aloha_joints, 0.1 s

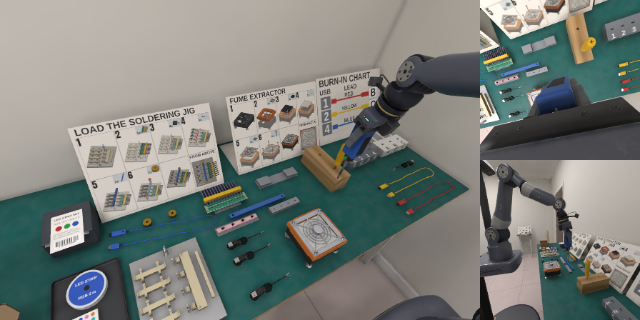R joints 21 26 88 7 52 -26, 518 -149 303, 26 1 -97, 3 -100 0, 42. Torso joints 590. Base. Camera 196 405 701, 63 -37 -69, -43 -90 8
[0.362, 0.456, 1.541, 0.125, 0.908, -0.459, 0.38, 0.590, 0.000, 0.000, 0.000]

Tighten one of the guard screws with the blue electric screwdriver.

[0.338, 0.324, 1.732, 0.125, 0.851, -0.441, 0.29, 0.590, 0.000, 0.000, 0.000]
